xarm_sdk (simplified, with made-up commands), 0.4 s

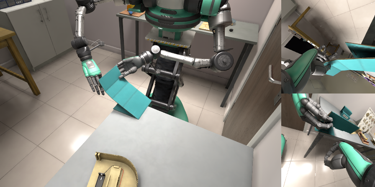R 473 -239 831, -4 0 -100, 54 84 -3, 37, tips 16 42 123, 21 52 123, 4 135 117, -14 121 116, -31 111 98. L 457 -107 904, 99 -15 -2, 13 85 51, 0, tips 15 -49 121, 21 -60 125, 4 -61 125, -13 -74 122, -28 -67 109. Base. Camera 1034 247 1405, -68 -29 -67, -40 92 1
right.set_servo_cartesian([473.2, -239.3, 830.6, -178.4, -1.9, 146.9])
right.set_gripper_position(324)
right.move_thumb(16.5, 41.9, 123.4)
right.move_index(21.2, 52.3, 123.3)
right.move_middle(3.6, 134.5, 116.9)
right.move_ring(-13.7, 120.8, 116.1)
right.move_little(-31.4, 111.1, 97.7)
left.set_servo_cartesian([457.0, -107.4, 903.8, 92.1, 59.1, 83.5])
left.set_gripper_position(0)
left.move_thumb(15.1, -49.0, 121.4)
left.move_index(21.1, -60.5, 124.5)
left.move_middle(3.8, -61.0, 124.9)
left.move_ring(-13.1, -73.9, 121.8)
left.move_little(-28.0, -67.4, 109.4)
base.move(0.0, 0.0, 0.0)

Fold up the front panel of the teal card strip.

right.set_servo_cartesian([470.5, -262.1, 827.4, -178.7, -2.0, 145.5])
right.set_gripper_position(188)
right.move_thumb(17.0, 45.2, 122.4)
right.move_index(20.1, 47.4, 121.1)
right.move_middle(3.5, 134.6, 116.9)
right.move_ring(-13.6, 120.4, 116.3)
right.move_little(-31.6, 112.1, 96.9)
left.set_servo_cartesian([455.0, -120.9, 877.3, 92.6, 58.6, 83.3])
left.move_thumb(18.2, -70.0, 109.9)
left.move_index(20.0, -47.6, 119.5)
left.move_middle(4.4, -53.9, 121.1)
left.move_ring(-12.1, -68.9, 120.8)
left.move_little(-26.7, -65.3, 108.9)
base.move(0.0, -0.1, 0.0)
